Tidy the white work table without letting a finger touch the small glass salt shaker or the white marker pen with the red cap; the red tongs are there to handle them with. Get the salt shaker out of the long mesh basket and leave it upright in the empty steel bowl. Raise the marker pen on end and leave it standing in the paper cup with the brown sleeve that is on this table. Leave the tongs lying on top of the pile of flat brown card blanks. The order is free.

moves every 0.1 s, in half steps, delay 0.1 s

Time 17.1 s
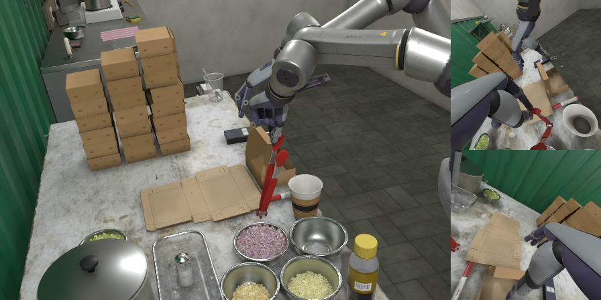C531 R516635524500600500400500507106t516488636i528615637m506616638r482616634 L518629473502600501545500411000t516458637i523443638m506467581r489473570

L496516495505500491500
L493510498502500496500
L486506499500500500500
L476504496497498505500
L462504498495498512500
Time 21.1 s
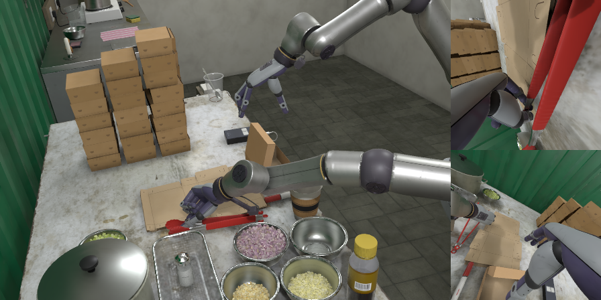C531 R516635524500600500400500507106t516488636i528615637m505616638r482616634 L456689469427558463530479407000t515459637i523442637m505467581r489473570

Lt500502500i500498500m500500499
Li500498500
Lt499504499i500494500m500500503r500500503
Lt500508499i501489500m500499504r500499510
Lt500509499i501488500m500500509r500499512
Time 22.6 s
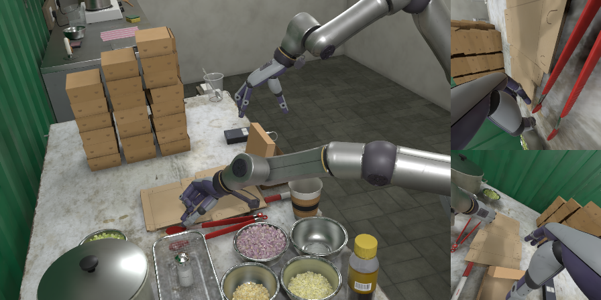C531 R516635524500600500400500507106t516488636i528615637m505616638r482616634 L458683469429561465530481406010t516471637i525426638m506464599r489469588

L551456502512500480500t500503500i500498500
L567462502514500476500t500503500i500497500
L576470497514500473500t501503500
L578478501516500472500i500498500
L578486501517500470500
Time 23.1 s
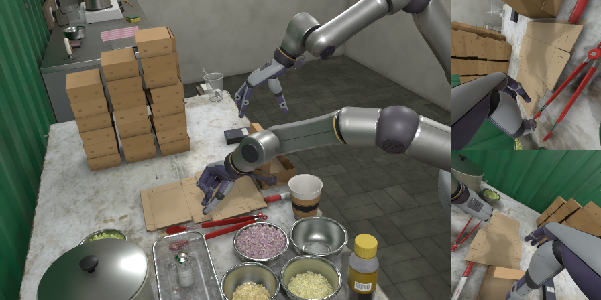C531 R516635524500600500400500507106t516488636i528615637m506616638r482616634 L476673470445579475526487404017t516476637i525422638m505464599r489469588

L577494502519500469500t500502500i500499500
L574498502519500469500
L572498500519500469500i500499500
L565500501516500472500
L554500500514500476500
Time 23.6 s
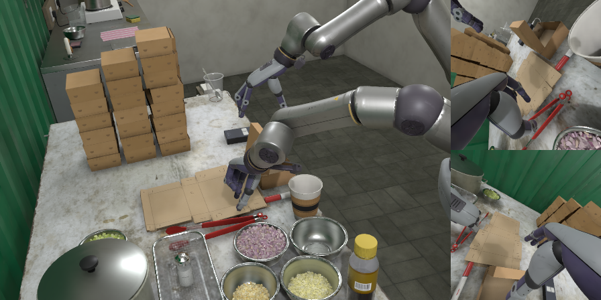C531 R516635524500600500400500507106t516488636i528615637m506616638r482616634 L496672471466593488523496403019t516477637i525421638m505464599r489469588

L538500500509500482500
L523500499507500489500
L510502500503500495500
hold
L500500500
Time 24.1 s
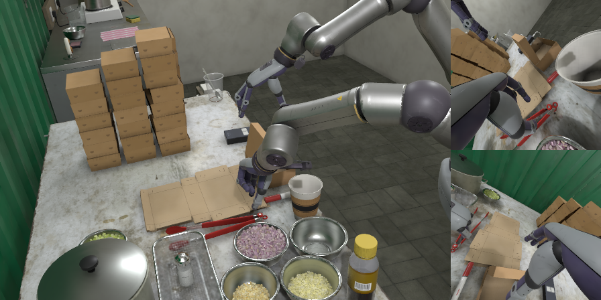C531 R516635524500600500400500507106t516488636i528615637m505616638r482616634 L504672471476597494523500403019t516477637i525420638m506464599r489469588

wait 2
L494504502498500501500
L487512503497500503500
L478522502493500504500t501496500i500504500m500500499r500500499
L473530502491500505500t500499500i500501500m500499500r500500501
L471540503491500505500t500496500i500503500m500500499r500500499
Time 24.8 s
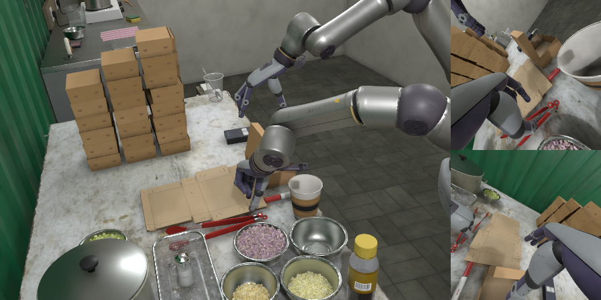C531 R516635524500600500400500507106t516488636i528615637m506616638r482616634 L500676472474596491523497403017t517476637i525422638m505464598r489469588

L474548503492500506500t500501500i500499500m500500501r500500501
L483548501495500504500
L493542501
L497536500
L500526500
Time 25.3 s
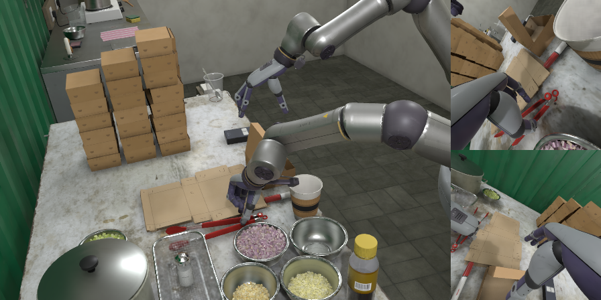C531 R516635524500600500400500507106t516488636i528615637m505616638r482616634 L495687472472595486523493403017t517476637i525422638m506464599r489469588

L500518500
L500510500
hold
hold
hold
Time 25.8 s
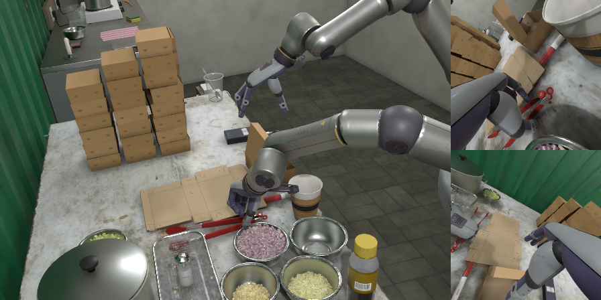C531 R516635524500600500400500507106t516488636i528615637m506616638r482616634 L495691472472595486523493403017t517476637i525422638m505464599r489469589

Lt500496500i500504500
hold
Lt500496500i500504500
Lt500496500i500504500
Li500504500
Lt500496500i500504500
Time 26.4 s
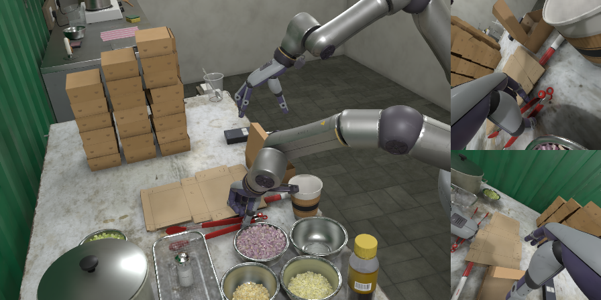C531 R516635524500600500400500507106t516488636i528615637m505616638r482616634 L495691472472595487523493403009t517471637i524428638m506464599r489469589

Lt500502500i500502500
Lt500497499i500503499m500500498r500500499
Lt500493498i499507498m500502495r500501495
Lt500490498i499508498
L500496500m500502495r500501495
L499488498500500503500m500502495r500501495
L497472500499500506500t501492499i499508498m500502495r500501495
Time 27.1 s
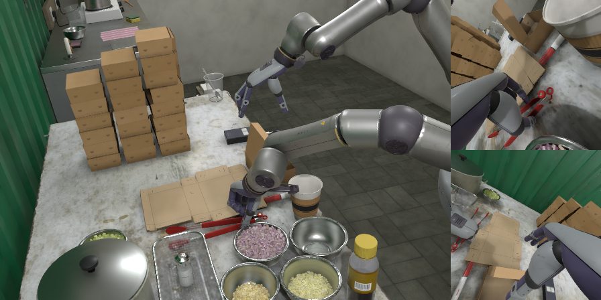C531 R516635524500600500400500507106t516488636i528615637m505616638r482616634 L495691472472595487523493403005t516469636i524430638m505466593r489470583

L497456500501500507500m500502495r500501495
L494442499500500510500t501491498i499509497m500501495r500501495
L492432496499500511500m500501495r500501495
L489428496499502511500t502491498m500501495r500501495
L483430496502502512500m500501495r500500495
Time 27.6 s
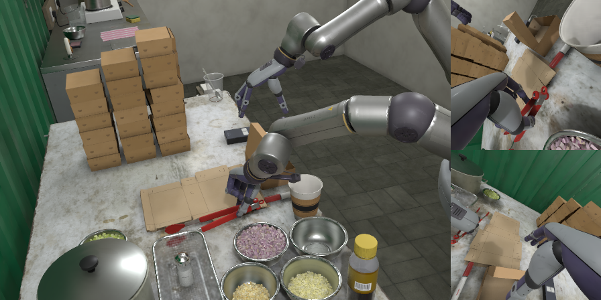C531 R516635524500600500400500507106t516488636i528615637m506616638r482616634 L494678471464592486524495403003t516468637i524431638m505468586r489472576

L479432494500500513500
L475434492500500513500m500500496r500500497
L471434493500500513500
L470436491502498512500
L474432493502496509500
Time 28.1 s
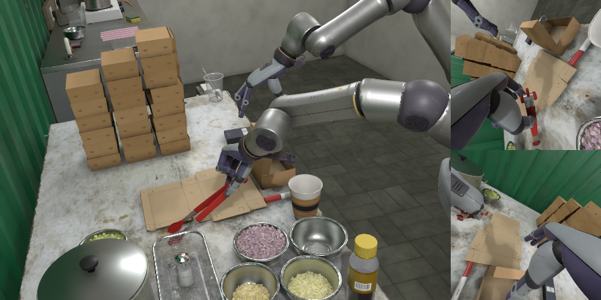C531 R516635524500600500400500507106t516488636i528615637m505616638r482616634 L486658469453587487524499403002t516468637i524431637m505469580r489472570

L481428495504494505500
L487422497507490502500
L493418498509488498500
L499418493507486496500
L503426482506488495500
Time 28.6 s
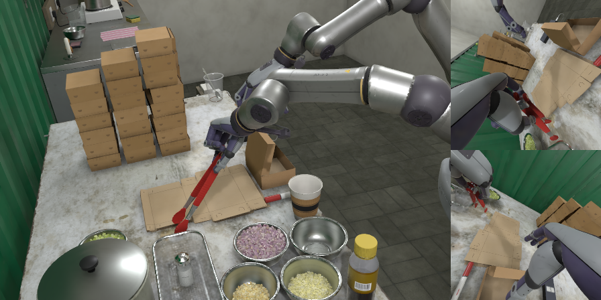C531 R516635524500600500400500507106t516488636i528615637m506616638r482616634 L482639468452587488531504405002t517468637i524431637m506468580r489472570

L506442466506492495500
L509458448505494496500
L514470432502496496500
L516480419502498496500
L518486415502500496500
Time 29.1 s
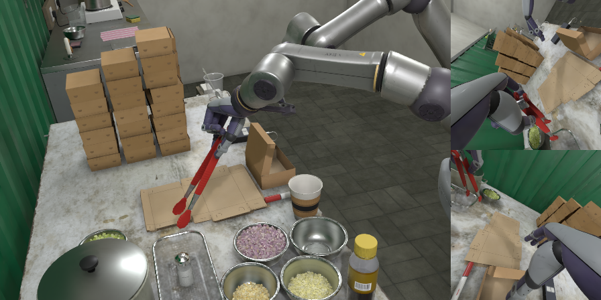C531 R516635524500600500400500507106t516488636i528615637m505616638r482616634 L485624457457589489538507408002t517468637i524431637m505468580r489472570

L520486414501500494500
L518486421
L516486428500500497500
L514490445500500497500
L508494462500500497500
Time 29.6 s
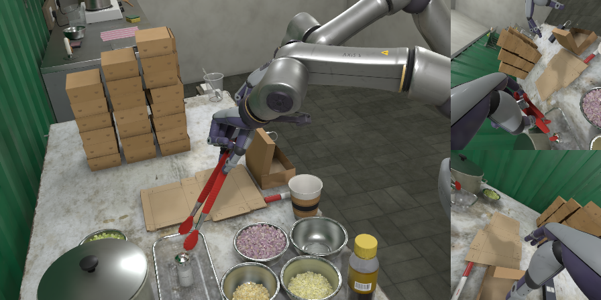C531 R516635524500600500400500507106t516488636i528615637m505616638r482616634 L490621435460591490538507408002t517468637i524431637m505468579r489472570

L505496481
hold
L500498500
hold
Lt500492498i500507499m500500499
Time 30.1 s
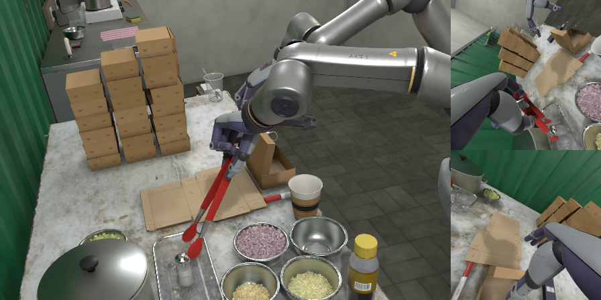C531 R516635524500600500400500507106t516488636i528615637m505616638r482616634 L491620430461592490538506408002t517468637i524431637m506468579r489472570

L498502501
L497508503
L494518502
L491526505
L488534505
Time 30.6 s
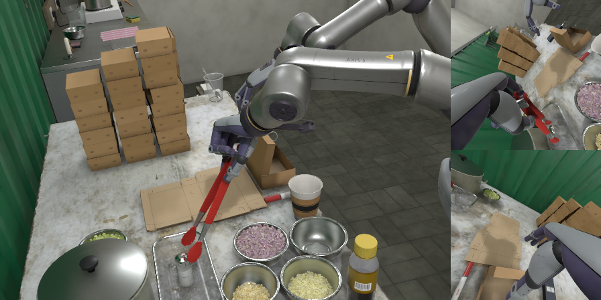C531 R516635524500600500400500507106t516488636i528615637m505616638r482616634 L489624430461592490538506408002t517468637i524431638m506468579r489472570

L484540503
L482540500
L482536497
L483534496
L485530497
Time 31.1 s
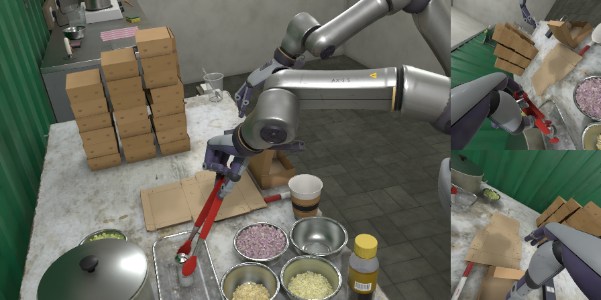C531 R516635524500600500400500507106t516488636i528615637m506616638r482616634 L485634430461592490538506408002t517468637i524431638m506468579r489472570

L487524497
L490514498
L496506498
hold
hold
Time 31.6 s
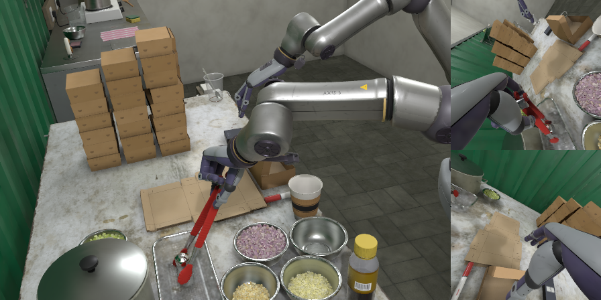C531 R516635524500600500400500507106t516488636i528615637m506616638r482616634 L483638430461592490538506408002t517468637i524431638m505468579r489472570

hold
Lt500489497i499510496m500500501r500500501
Lt501480494i498519492m500500502r500499501
Lt503473490i498526488
L500500500m500500501
Lt504474490i498524489m500500499r500500499
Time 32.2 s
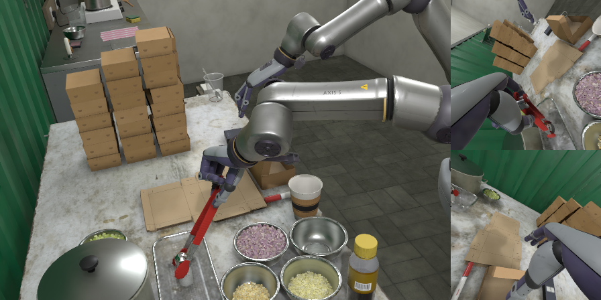C531 R516635524500600500400500507106t516488636i528615637m505616638r482616634 L483638430461592490538506408000t515466636i524434637m505468580r489472571

hold
L500496500i498525489
L501490502
L504478502
L510464502
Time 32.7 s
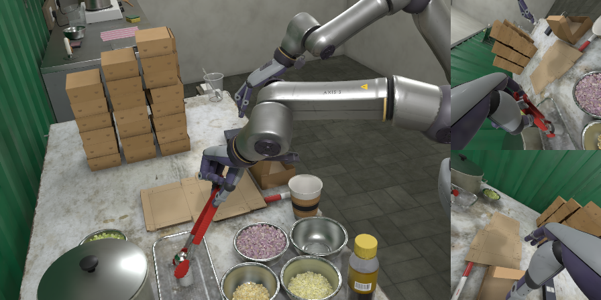C531 R516635524500600500400500507106t516488636i528615637m506616638r482616634 L483637430461592490538506408000t515465636i524434637m506468579r489472571

L513448503
L519438505
L531436506498502501500
L543444509498504501500
L560460510500506500500t506474490
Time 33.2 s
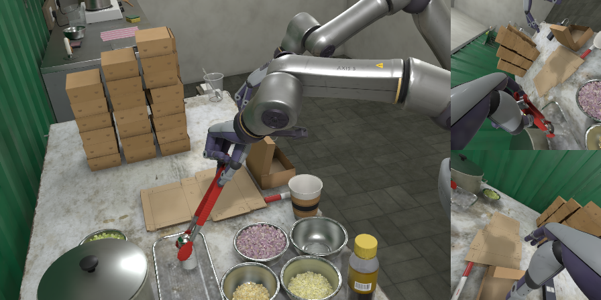C531 R516635524500600500400500507106t516488636i528615637m506616638r482616634 L489622431461592490537506407000t515465636i524434637m505468579r489472571

L575476513500508500500
L588492513500512500500
L595502515500514500500
L600504514500512500500
L598504515500512500500
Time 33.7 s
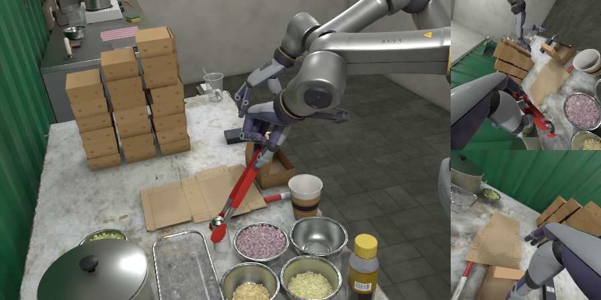C531 R516635524500600500400500507106t516488636i528615637m505616638r482616634 L509619435460592493529506405000t515465636i524434637m505468579r489472571

L598504515500514500500
L597506514500514500500
L598504515500514500500
L598504515500512500500
L598504515499512498500
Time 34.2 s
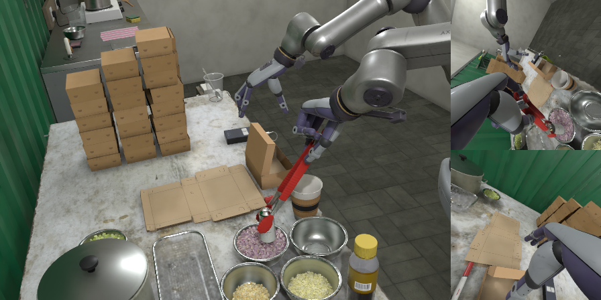C531 R516635524500600500400500507106t516488636i528615637m506616638r482616634 L539620439459591499516506402000t515465636i524434637m506468579r489472571

L597504514499514498500
L585504513502512499500
L571502511502510499500
L552502509500508500500
L534502506
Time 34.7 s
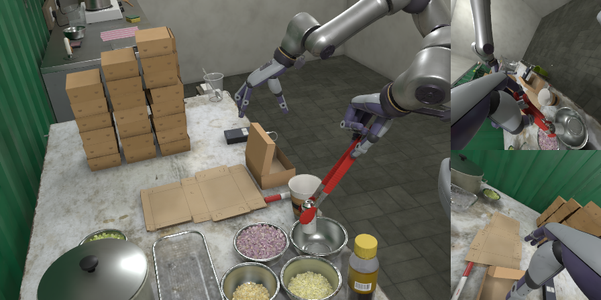C531 R516635524500600500400500507106t516488636i528615637m506616638r482616634 L562622443460591503506506400000t516465636i524434637m506468579r489472571

L514500501500502500500
hold
L500498500
hold
hold
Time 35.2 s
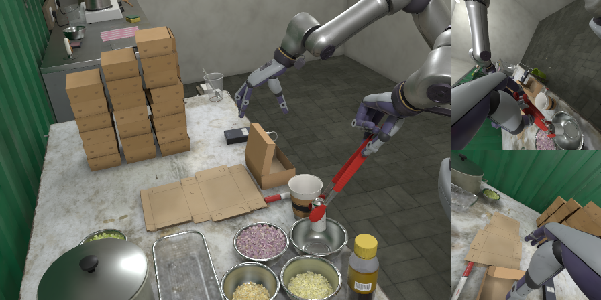C531 R516635524500600500400500507106t516488636i528615637m505616638r482616634 L565622443460592504504506400000t516465636i524434637m506468579r489472571

hold
hold
L500504500
L499512498
L499524498
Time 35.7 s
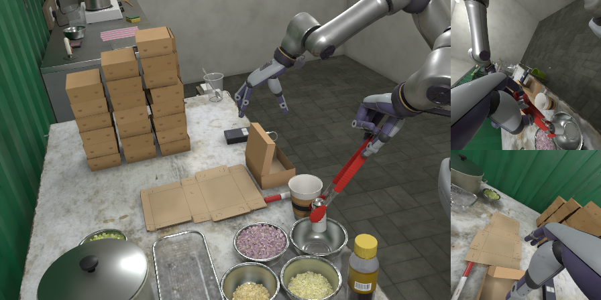C531 R516635524500600500400500507106t516488636i528615637m506616638r482616634 L565623443460592504504506400000t515465636i524434637m505468579r489472571

L499534498
L499544496t506474490
L499546496
L500544497
L500538497
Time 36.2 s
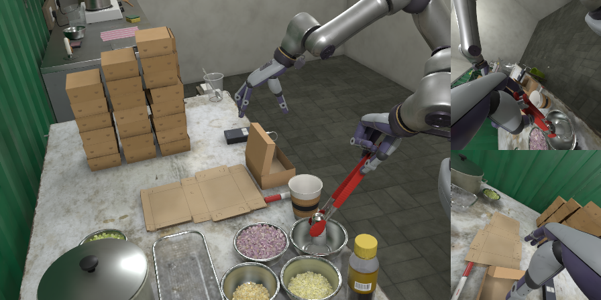C531 R516635524500600500400500507106t516488636i528615637m505616638r482616634 L565634443460592504504506400000t516465636i524434637m506468579r489472571

L499528498
L499518498
L500510500
L501506502
hold
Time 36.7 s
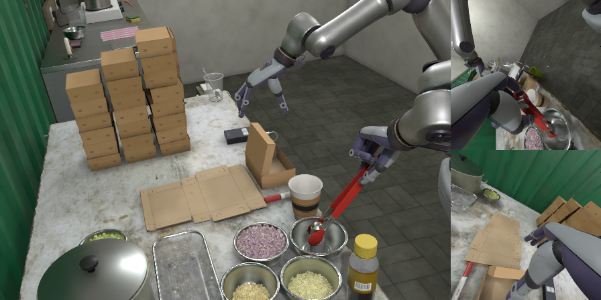C531 R516635524500600500400500507106t516488636i528615637m505616638r482616634 L565640442460591504504506400000t516465636i524434637m506468579r489472571

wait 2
Lt506479493i498519492m500500499
Lt506484495i499515494
Lt505487496i499512496
Lt504489497i499510497
Lt503490497i499509497
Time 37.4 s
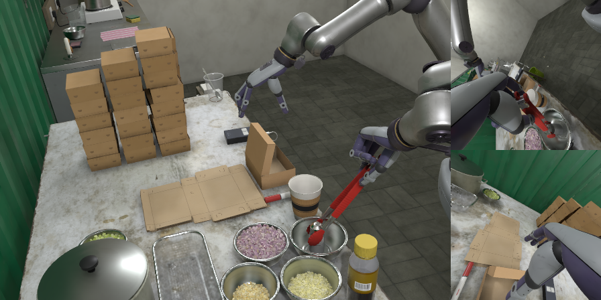C531 R516635524500600500400500507106t516488636i528615637m506616638r482616634 L565640442460591504504506400000t517466636i524433637m506468578r489472571

Lt503492498i499508497
hold
Lt502493498i499507498
Li499507498
Lt500493498
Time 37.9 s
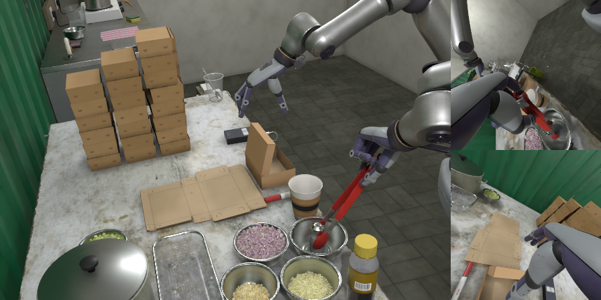C531 R516635524500600500400500507106t516488636i528615637m506616638r482616634 L565640442460591504504506400000t519467636i524432638m506468578r489472571

Li499507498m500500501
R499498508 L502494499
R498496520 L504488499t500493498
R497494534 L507476499500500500500t500493499i499507498m500500501
R495490548 L510464500r500500501
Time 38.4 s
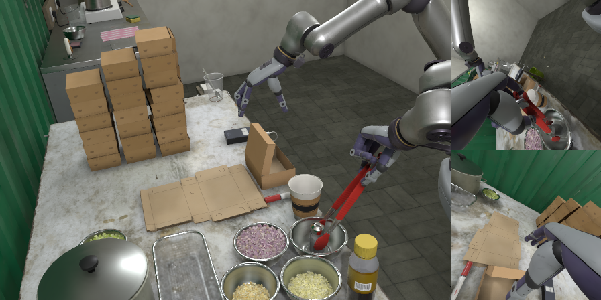C531 R516634526500600500400500507106t516488636i528615637m506616638r482616634 L565639442460591504504506400002t518468636i524431638m505468579r489472571

R494488562 L512450498
R492488569 L512438498
R492488572 L504432505
R492486572 L496432514500498497500
R493486573 L480440529499494493500
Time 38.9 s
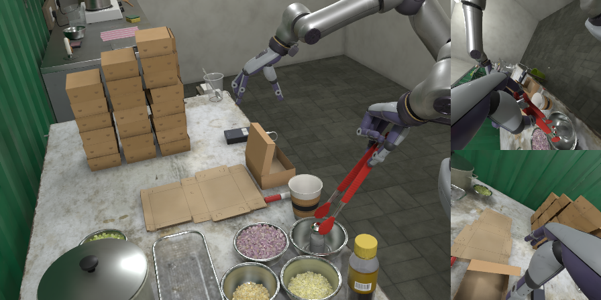C531 R514631544500600500400500507106t516488636i528615637m506616638r482616634 L567623443460592504505506400002t518468637i524431638m506468580r489472572

R493486570 L463450546500492490500
R492488566 L447464564500490487500i499507498m500500501
R493490555 L439474571500488487500
R495494541 L435480579501488486500
R498496523 L437482580501486486500
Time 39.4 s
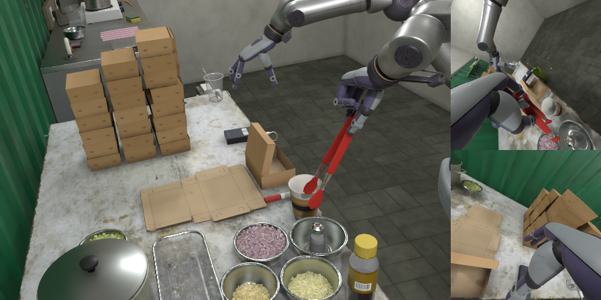C531 R512628562500600500400500507106t516488636i528615637m506616638r482616634 L555612458471596499515504401003t518468637i524431638m506468580r489472572

R499496511 L435486582501484486500
L436488583503486485500
L436492586503486485500
L438494585501484486500
L441496579503484487500
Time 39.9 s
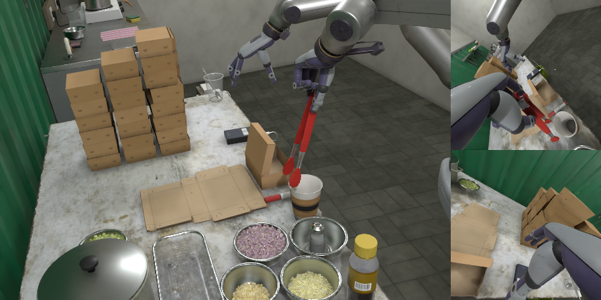C531 R512627564500600500400500507106t516488636i528615637m505616638r482616634 L539609481487599497529501404002t517468637i524431638m505468580r489472572

L444500577504484489500
L452502568504486492500
L460504556503490495500
L471502540502492496500
L483502524t500492498
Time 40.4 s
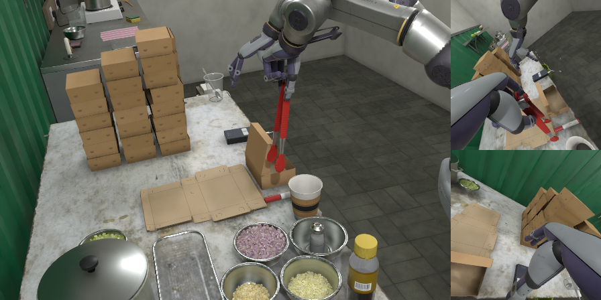C531 R512627564500600500400500508106t516488636i528615637m506616638r482616634 L527610498496600498540500408003t517468637i524431638m505468580r489472572

L492500509503498500500
hold
hold
hold
hold
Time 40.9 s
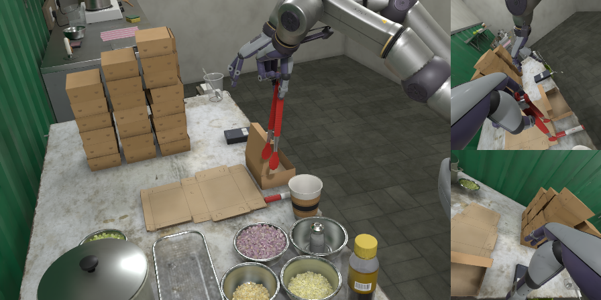C531 R512627564500600500400500508106t516488636i528615637m506616638r482616634 L525611501497600499542500409002t516468637i524431638m505468580r489472572

hold
L500502500t502489497i499510497
L499504498499498498500t502488497i499511497m500500499r500500499
L497510497500498497500t502487496i499512496
L497520497500498497500t502488497
L496532495502496496500m500500499
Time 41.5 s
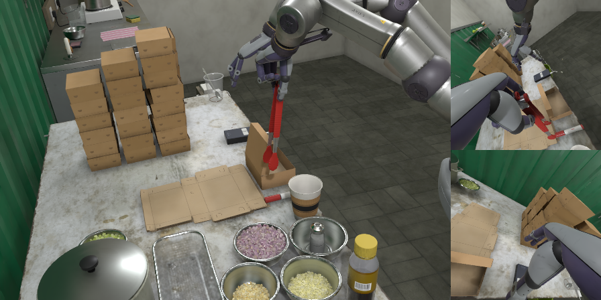C531 R512627564500600500400500508106t516488636i528615637m506616638r482616634 L524613501499600499543499410000t516466636i524433638m505468580r489472571

L493544495503496495500
L489556496502498496500
L490564498502498496500
L493566498502500496500
L496562498500500497500
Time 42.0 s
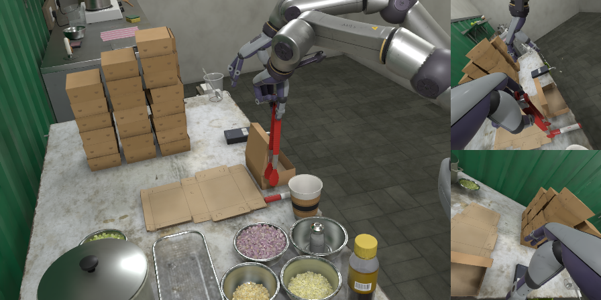C531 R512627564500600500400500508106t516488636i528615637m505616638r482616634 L522627500504600500545499411000t516466636i524433638m505468579r489472571

L497554500
L499544498
L500530500
L501520502
L501512502
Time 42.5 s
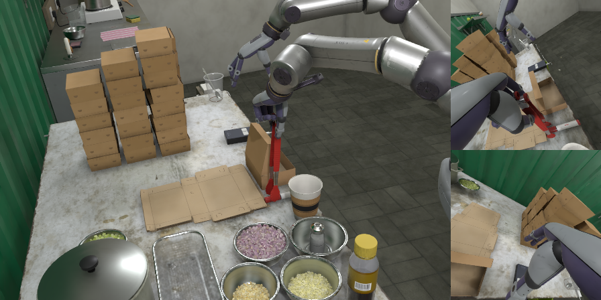C531 R512627564500600500400500508106t516488636i528615637m505616638r482616634 L522640500504600500545498411000t516466636i524433638m505468579r489472571

L500506500
hold
L500500500
hold
hold
Lt503482495i499517494m500500501
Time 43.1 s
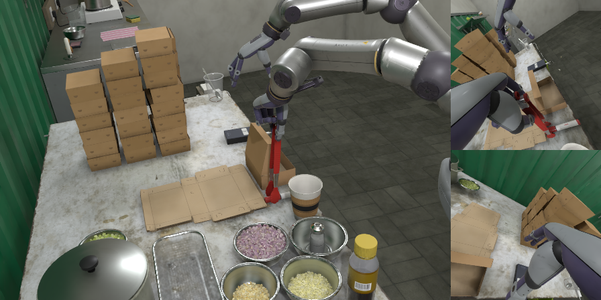C531 R512627564500600500400500508106t516488636i528615637m505616638r482616634 L522641500504600500545498411000t516466636i524433638m506468579r489472571

Lt504473490i498526489
hold
Lt505474489i498525488m500500499
Lt506474490
L500498500i498525488
L504494502500500503500
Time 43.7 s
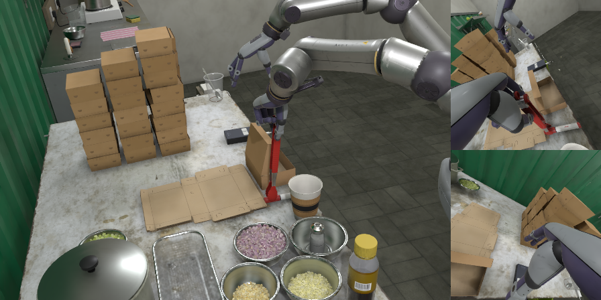C531 R512627564500600500400500508106t516488636i528615637m506616638r482616634 L522641500504600500545498411000t515463636i524435637m505468579r489472571

L511488504499500506500
L519478508498500510500
L527470511495498512500
L534468513493498516500
L541468515491498518500
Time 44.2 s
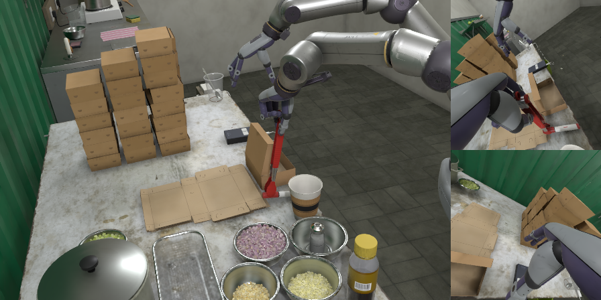C531 R512627564500600500400500508106t516488636i528615637m506616638r482616634 L526637501498600498546499411000t514463636i524435637m506468579r489472571

L546470519492498519500
L549474519492498519500
L552478519492498519500
L551482521492498519500
L552486522492498519500
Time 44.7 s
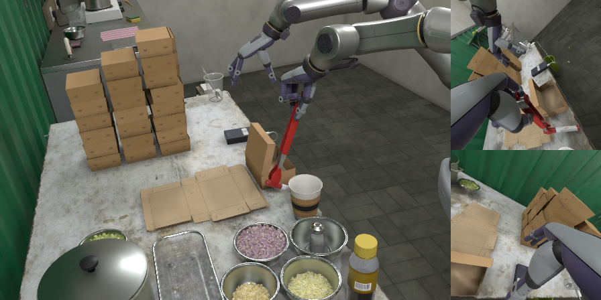C531 R512627564500600500400500507106t516488636i528615637m505616638r482616634 L539629506479597490548501412000t514463636i524435637m505468579r489472571

L553488521494498518500
L555488522494498518500t508474489
L555490522492498519500
L552484522492498522500
L549476522492496525500
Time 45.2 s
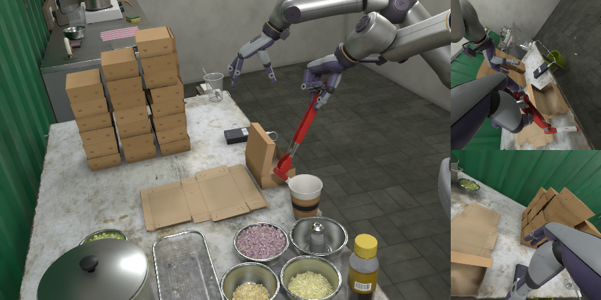C531 R512627564500600500400500508106t516488636i528615637m506616638r482616634 L553626512462591483549504413000t515463636i524435637m506468579r489472571

L548464520489496527500
L546456519487496531500
L546450512487496534500
L545450504485496533500
L544462490487496531500
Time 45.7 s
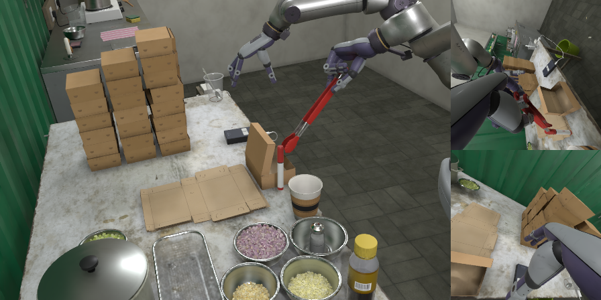C531 R512627564500600500400500508106t516488636i528615637m505616638r482616634 L565614516439574472550509414000t516463636i524435637m506468579r489472571

L541478474487496531500
L540504457487496531500
L538528448487496531500
L534540446487496529500
L529540453489496525500
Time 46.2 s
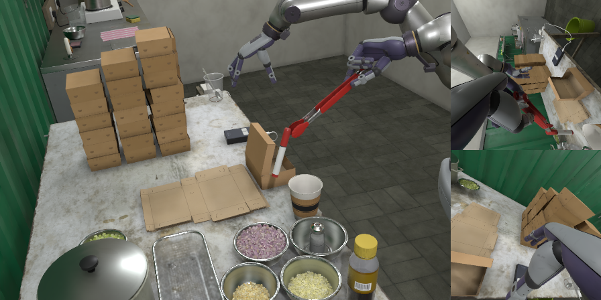C531 R512627564500600500400500507106t516488636i528615637m506616638r482616634 L575612506421550463549514414000t516463636i524435637m505468579r489472571

L520532465493496516500
L512520477495496509500
L505510488497498505500
hold
hold
